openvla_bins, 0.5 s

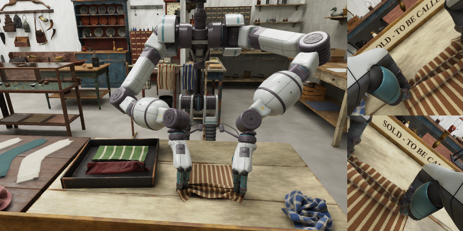R 39 264 896, 1 93 36, 3 36 -93, 0, tips 19 47 154, 25 65 155, 5 63 154. L 240 269 866, 2 93 36, 25 -35 90, 0, tips 19 -46 154, 26 -64 155, 6 -64 155. Base. Camera 1402, -2 -93 -36

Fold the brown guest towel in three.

126 137 109 128 128 128 0 128 128 128 128 128 128 128 128 128 125 136 110 128 128 128 0 128 128 128 128 128 128 128 128 128 128 128 128
